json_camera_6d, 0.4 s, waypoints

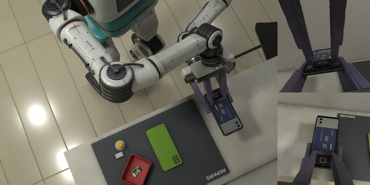R 265 10 1107, 26 66 71, -91 41 -5, 37. L 278 43 1133, 41 88 -22, -91 40 -10, 76. Camera 1218, 0 -25 -97
{"right": {"position": [0.265, 0.010, 1.107], "rotation": [0.320, 0.636, -0.702, -0.912, 0.409, -0.046], "gripper": 0.037}, "left": {"position": [0.278, 0.043, 1.133], "rotation": [0.001, -0.241, -0.971, -0.910, 0.401, -0.100], "gripper": 0.076}}

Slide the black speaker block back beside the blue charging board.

{"right": {"position": [0.265, 0.007, 1.109], "rotation": [0.333, 0.581, -0.742, -0.913, 0.397, -0.098], "gripper": 0.031}, "left": {"position": [0.279, 0.043, 1.133], "rotation": [0.001, -0.244, -0.970, -0.910, 0.401, -0.102], "gripper": 0.060}}
